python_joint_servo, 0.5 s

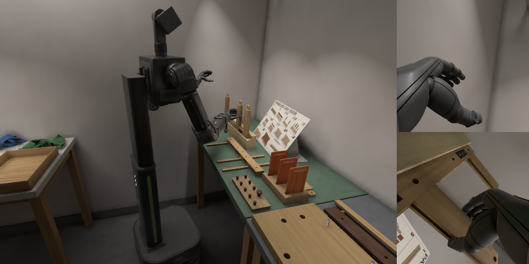R joints 14 18 -47 92 -72 -22 1, 570 -35 179, 97 -24 5, 24 97 -4, 37, tips 12 13 104, 17 63 105, 3 63 105, -10 65 103, -24 60 92. L joints -3 32 -15 137 127 45 -64, 499 220 415, 95 -29 -12, -29 -66 -69, 62, tips 13 -2 104, 18 -77 105, 3 -77 106, -11 -78 102, -23 -78 91. Torso joints 923. Base. Camera -327 -1109 640, 44 81 -39, 88 -47 0
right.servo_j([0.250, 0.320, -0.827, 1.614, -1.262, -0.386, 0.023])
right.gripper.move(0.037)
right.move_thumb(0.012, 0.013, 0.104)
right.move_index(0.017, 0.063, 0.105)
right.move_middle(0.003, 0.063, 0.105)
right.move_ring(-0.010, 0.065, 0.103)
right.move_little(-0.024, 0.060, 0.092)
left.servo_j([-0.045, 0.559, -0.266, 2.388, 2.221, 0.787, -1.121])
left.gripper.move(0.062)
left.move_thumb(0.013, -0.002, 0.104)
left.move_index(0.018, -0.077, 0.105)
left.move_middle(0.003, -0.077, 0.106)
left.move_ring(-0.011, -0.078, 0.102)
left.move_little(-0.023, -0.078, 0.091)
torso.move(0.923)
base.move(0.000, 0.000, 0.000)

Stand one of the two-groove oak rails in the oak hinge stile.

right.servo_j([0.253, 0.325, -0.834, 1.622, -1.231, -0.393, -0.005])
right.gripper.move(0.051)
right.move_thumb(0.013, 0.004, 0.104)
right.move_index(0.017, 0.073, 0.105)
right.move_middle(0.003, 0.073, 0.105)
right.move_ring(-0.010, 0.074, 0.103)
right.move_little(-0.024, 0.074, 0.092)
left.servo_j([-0.046, 0.559, -0.265, 2.390, 2.221, 0.788, -1.122])
left.move_middle(0.003, -0.077, 0.105)
left.move_little(-0.023, -0.079, 0.091)
